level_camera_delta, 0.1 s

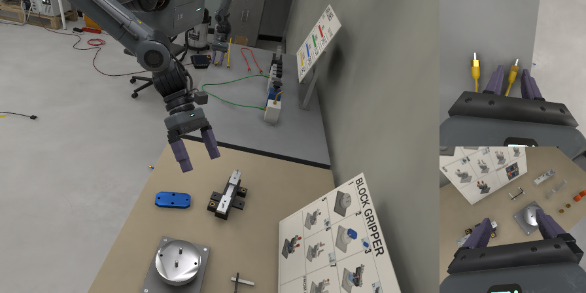R 16 475 544, 45 70 -55, -63 -18 -75, 94. L 75 718 1740, -11 86 -51, -98 0 21, 38. Base. Camera 1556, 8 62 78, 99 -13 0

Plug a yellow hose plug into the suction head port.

R500500500 L500500500500500500462 B500500500
